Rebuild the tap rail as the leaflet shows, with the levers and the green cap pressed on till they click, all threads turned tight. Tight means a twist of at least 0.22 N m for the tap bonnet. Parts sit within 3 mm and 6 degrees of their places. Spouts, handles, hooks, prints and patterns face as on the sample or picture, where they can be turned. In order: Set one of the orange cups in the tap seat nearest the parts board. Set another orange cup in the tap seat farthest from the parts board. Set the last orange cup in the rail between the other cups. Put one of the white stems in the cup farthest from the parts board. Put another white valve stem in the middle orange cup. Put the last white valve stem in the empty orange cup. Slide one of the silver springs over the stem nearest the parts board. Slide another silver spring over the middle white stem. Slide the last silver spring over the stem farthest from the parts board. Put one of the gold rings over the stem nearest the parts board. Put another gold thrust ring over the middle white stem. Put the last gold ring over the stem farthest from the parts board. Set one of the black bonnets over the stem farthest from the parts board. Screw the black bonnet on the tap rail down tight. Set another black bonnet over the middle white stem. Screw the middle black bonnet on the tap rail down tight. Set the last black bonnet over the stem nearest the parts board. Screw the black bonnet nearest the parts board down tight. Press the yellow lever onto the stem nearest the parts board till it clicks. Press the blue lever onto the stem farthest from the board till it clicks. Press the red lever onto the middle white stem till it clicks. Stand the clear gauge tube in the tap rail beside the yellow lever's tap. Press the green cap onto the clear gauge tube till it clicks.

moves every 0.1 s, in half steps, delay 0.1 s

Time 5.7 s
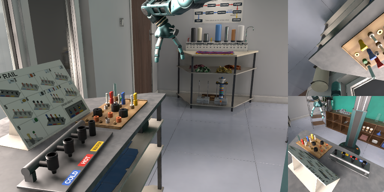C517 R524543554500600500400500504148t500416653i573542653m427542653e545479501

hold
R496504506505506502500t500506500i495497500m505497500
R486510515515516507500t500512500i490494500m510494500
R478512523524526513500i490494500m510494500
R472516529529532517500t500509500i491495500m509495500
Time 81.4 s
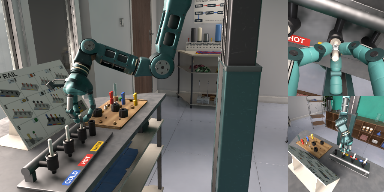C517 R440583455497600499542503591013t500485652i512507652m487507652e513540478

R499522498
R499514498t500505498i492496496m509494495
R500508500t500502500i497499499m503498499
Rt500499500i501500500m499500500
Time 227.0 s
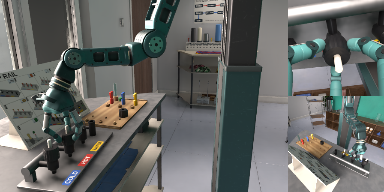C517 R435586431508599507577490563040t500472652i525514652m476514653e503519466

Rt500498500i501501500m499501499
Rt500496500i503502500m497502499
Rt500498500
hold
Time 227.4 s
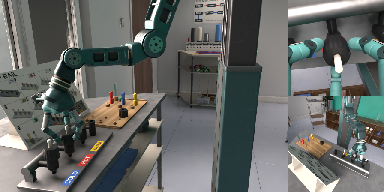C517 R435586431508599507577490563046t500469652i527516652m473515652e503519466

Rt500499500m498501500
R500502500500498500500
R501502502500466500500
R503502501500424500500t500499500
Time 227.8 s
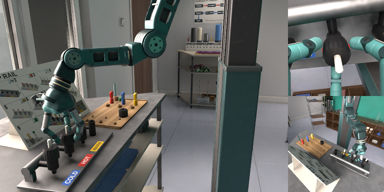C517 R435586431507599508570489570048t500468652i528516652m472516652e503519466

R502500499500400500500
R500500500500392500500
R498500501499390498500
R500500500499390498500
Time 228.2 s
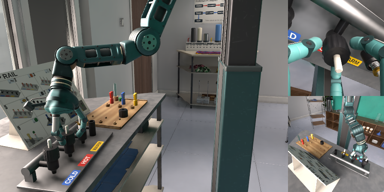C517 R435586431500599511500489599049t500467652i528516652m472516652e496516466

R500500500500390500500
R500500500500392500500i499499500m501500500
R500498500499424498500t500504500i496497500m504498500
R500498500499470498500
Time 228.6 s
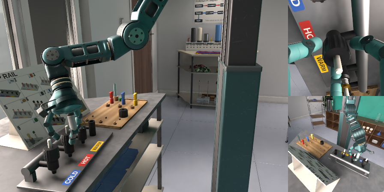C517 R435586431493599508433490573047t500468652i527516652m472516652e487511462

R500500500500494500500i496497500m504498500
Rt500504500i496497500m504498500
Rt500504500i499500500m500500501
Rt500501501
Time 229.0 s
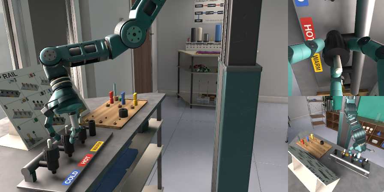C517 R435586431493599508431490572040t500472652i524514653m475514653e487510462

Rt500504499i492496497m507496497
Rt500510496i484491493m516491493
Rt500516493i477487489m522487489
R501500502500502500500
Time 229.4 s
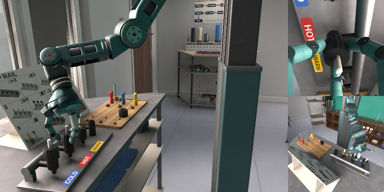C517 R435586431493599508431490572037t500474652i523513652m476514652e487510462

R500500500500534500500
R498500501500578500500t500514494
R498498501500602500500i479489490
R498498501501608502500
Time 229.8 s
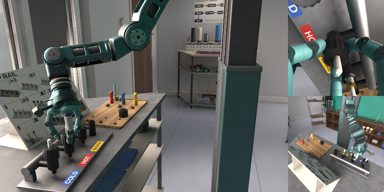C517 R435586431498599510472490595037t500474652i523513652m476514652e492514465

R498500501501610502500
R499498503500610500500
R501498502500608500500
R500500500501606502500
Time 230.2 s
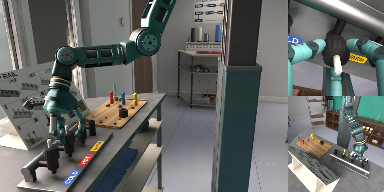C517 R435586432506599509550489586036t500473652i522513652m477513652e501518466

R500498500501578502500
R499498498499536503500
R499500498500512500500
hold
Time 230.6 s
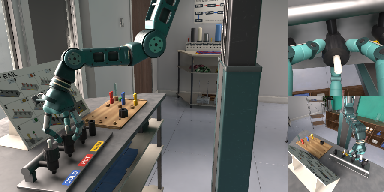C517 R435586432508599506576490564036t500474652i522513652m477513652e503519466

Ri482490491m518490491
Rt500507497i491495496m509495496
Rt500499500i500500501m501500500
Ri501500500m499500500
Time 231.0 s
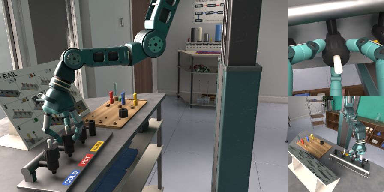C517 R435586431508599507576489564037t500473652i523513652m476514652e503519466

Rt500498500i501501500m499501500
Rt500498500i501501499m499501499
Rt500496500i502501499m498501499
Rt500496501i505503500m495503500
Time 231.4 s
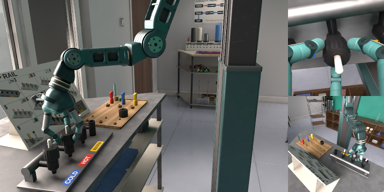C517 R435586431508599507577489563042t500470652i525515652m474515652e503519466

Rt500496500i505503500m496502500
Rt500498500i503502500
Rt500499500
R501486502t500498500i501501500m499501500
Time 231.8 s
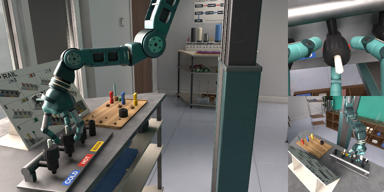C517 R435586431508599507577489563051t500467652i529517652m471517652e503519466

R501466502
R501438502
R502416504
R509414522498498501500
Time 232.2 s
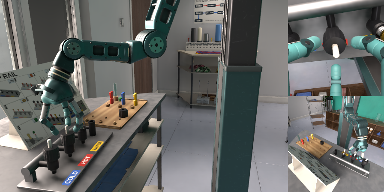C517 R435574432508599506577490563053t500465652i530517652m470517652e504519466

R520428551
R528462575498498501500
R534496591
R537520596501500502500
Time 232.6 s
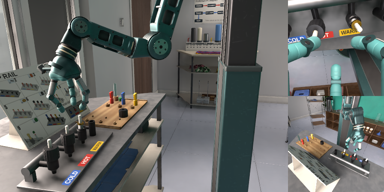C517 R441564446507600505577492564053t500465652i530517652m470517652e512522473

R536530594499500503500
R538532593498498501500
R538532593
R536532594501498502500
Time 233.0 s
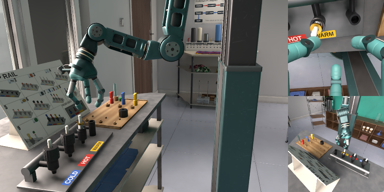C517 R449571467505600504576494564053t500465652i530517652m470517652e524525479

R536534594499498503500
R538534593
R537532591499498503500
R535532592
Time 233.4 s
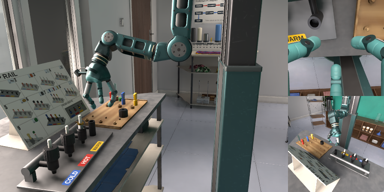C517 R457578488503600502575497566053t500465652i530517652m470517652e532525479

R535532592
R536532594500498500500
R536532594499498503500
R535530592
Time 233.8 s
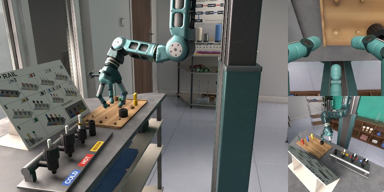C517 R465585508501600501575499566053t500465652i530517652m470517652e531525480

R535530592500500500500
R529526577500498500500
R523518556
R512510532500500500500
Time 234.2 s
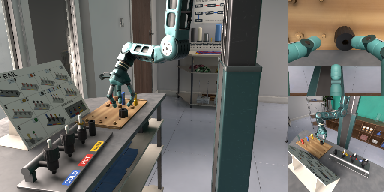C517 R472591524500600500574500567053t500465652i530517652m470517652e526525486

R504504512
hold
R500500500
hold
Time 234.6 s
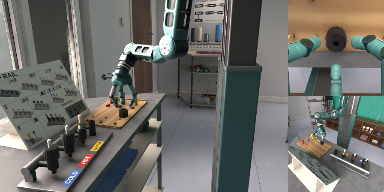C517 R472591526500600500574500567053t500465652i530517652m470517652e526525487

R498506501
R498518501
R498530501
R500536500
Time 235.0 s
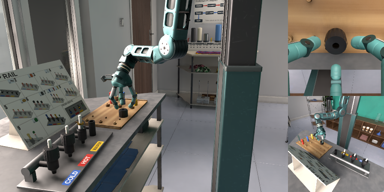C517 R472595526500600500574500567053t500465652i530517652m470517652e525524488

R500534500
R500526500
R500514500
hold
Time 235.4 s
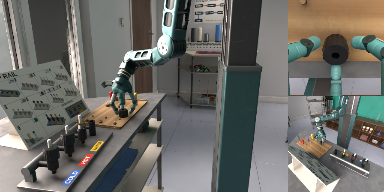C517 R472601526500600500574500567053t500465652i530517652m470517652e524524489

hold
Rt500503500i497498500m502499500
Rt500504500i496498500m504498500
Rt500504500
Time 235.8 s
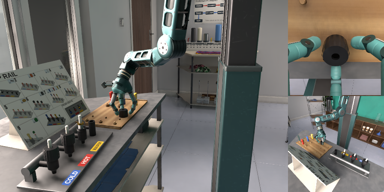C517 R472601526500600500574500567049t500467652i528516652m471517652e524524489

Rt500504500i496498500m504498500
Rt500504500i496498500m504498500
Rt500504500i496498500m504498500
Rt500504500i496498500m504498500
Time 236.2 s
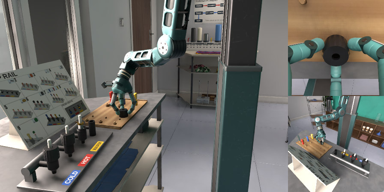C517 R472601526500600500574500567041t500472652i525514653m475514652e524524489

R500502500t500501500i498499500m501499500
Rt500509497i488493495m511493495
Rt500516493i478488489m521488489
R500496500t500521490i473485484m526485485
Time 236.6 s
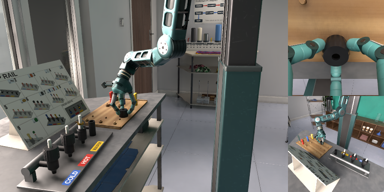C517 R472601526500600500574500567037t500473652i523513652m477513652e524524489

R499476498500498500500
R497456490500496500500i475486485
R485446463500488500500i475486486
R470444434500482500500
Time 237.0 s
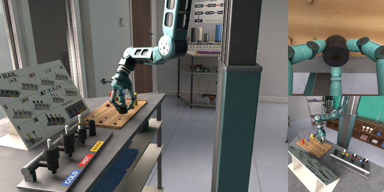C517 R470593523500600500571500570036t500474651i522513652m477513651e526525486

R463448418500480500500
R460454412500480500500
R460456411500478500500
R460456411498478501500
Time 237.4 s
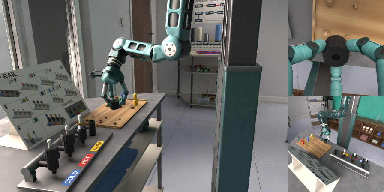C517 R462582504500600501559499580036t500474651i522513652m477513651e528525482

R460456411498478501500
R460456411498480501500
R460456411497480499500
R460456412497478499500
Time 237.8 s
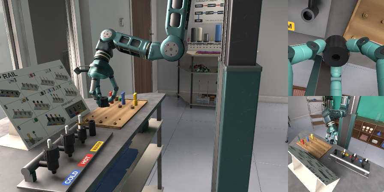C517 R453572484501600501546499589036t500474651i522513652m477513651e524525482

R459454413498478501500
R460456412498480501500
R460456412498480501500
R464460419498480501500
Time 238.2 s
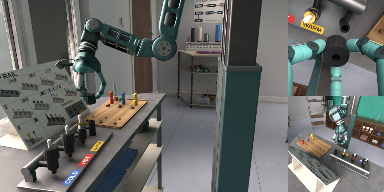C517 R445562465500600501531499595036t500474651i522513652m477513651e513523480

R471468436499484498500
R479478457499490498500
R491490480498496501500
hold
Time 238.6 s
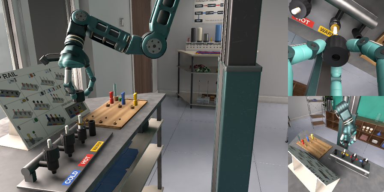C517 R440558454501600501523499597036t500474651i522513652m477513651e506521477

R501498502
hold
hold
hold
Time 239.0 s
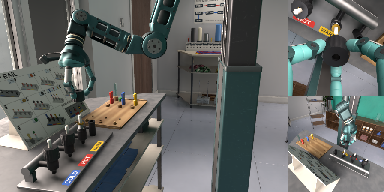C517 R440557455500600500523500597036t500474651i522513652m477513651e506521477

R498502501
R498502501
hold
hold
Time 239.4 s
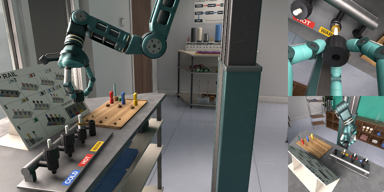C517 R440558455500600500523500597036t500474651i522513652m477513651e506521477

hold
Re502494499
Re504486500
Re507480501
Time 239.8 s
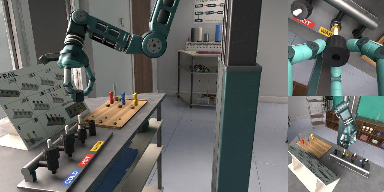C517 R440558455500600500523500597036t500474651i522513652m477513651e506520477

Re504482500
hold
hold
hold
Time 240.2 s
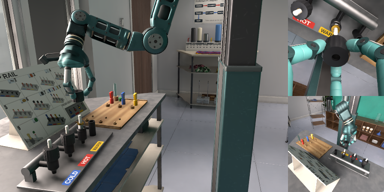C517 R440558455500600500523500597036t500474651i522513652m477513651e507517477

hold
R500498500500476500500
R500498500500452500500
R500500500500446500500
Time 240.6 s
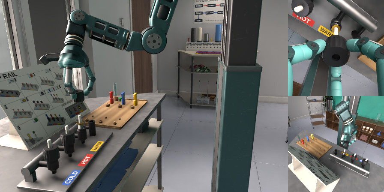C517 R440558455500600500505500600036t500474651i522513652m477513651e504517477

R500500500500450500500
R497500499500468500500
R500500500
hold
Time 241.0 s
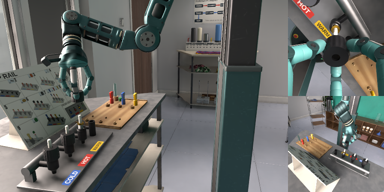C517 R440558455500600500481500598036t500474651i522513652m477513651e501515477

hold
hold
hold
R498524501499500498500
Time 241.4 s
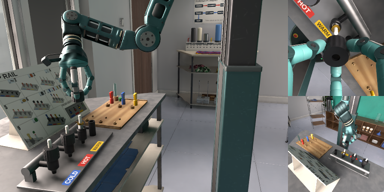C517 R440558455500600500481500598036t500474651i522513652m477513651e501515477

R500546500
R500556500
R500554500
R502546499
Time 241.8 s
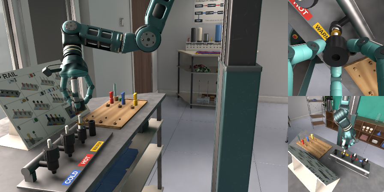C517 R440569455501600500481500598036t500474651i522513652m477513651e502516477

R502536499500500500500
R500532500
R498530501
R501522502
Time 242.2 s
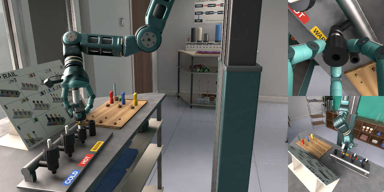C517 R440576455501600500481500598036t500474651i522513652m477513651e502516477

R501514502
R500512500
R500510500
R500506500
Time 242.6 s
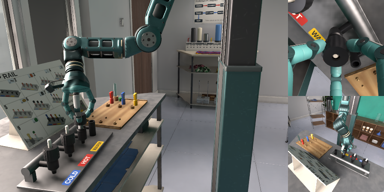C517 R440579455501600500481500598036t500474651i522513652m477513651e502516477

hold
hold
hold
hold
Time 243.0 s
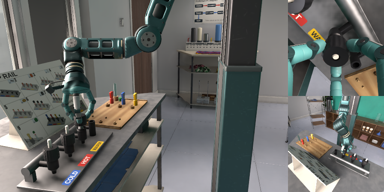C517 R440580455501600500481500598036t500474651i522513652m477513651e501516477

hold
R502498499
hold
hold
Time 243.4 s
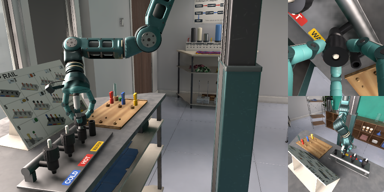C517 R440579455501600500481500598036t500474651i522513652m477513651e502516477

hold
R500506500
R503512501
R503514501
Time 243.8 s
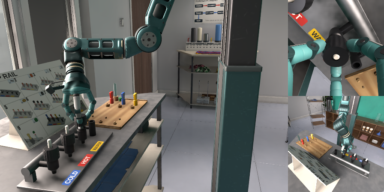C517 R440581455501600500481500598036t500474651i522513652m477513651e502516477

R502512499
R500510500
R500510500
R500510500
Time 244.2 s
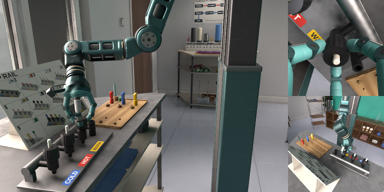C517 R440583455501600500481500598036t500474651i522513652m477513651e502516477

R500510500
hold
hold
R502502499500518500500
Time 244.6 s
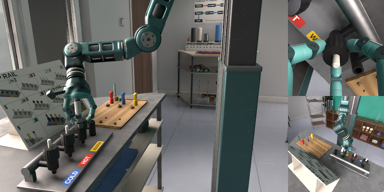C517 R440584455501600500481500598035t500474651i522513652m477513651e501515477

R502502499499532498500t500515494i480490490m518489491
R502502499499524498500t500505499i493496498m507496498
R502502499500510500500t500499500i501500500m499500500
Rt500499500
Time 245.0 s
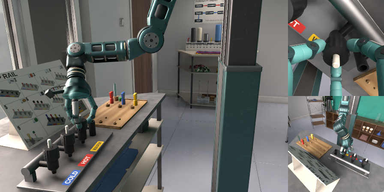C517 R440584455501600499497501600038t500473652i523513652m476514652e504516477

Rt500498500i501501500m499501500
Rt500498500i501501500m498501500
Rt500496500i503502500m497502500
Rt500498500
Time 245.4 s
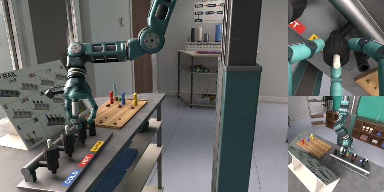C517 R440585455501600500497500600043t500470652i525515652m474515652e504517477

Rm499501500
Rt500499500i502501500m499501500
R500500500503500501500t500498500i502501500
R499500498516500501500m498501500
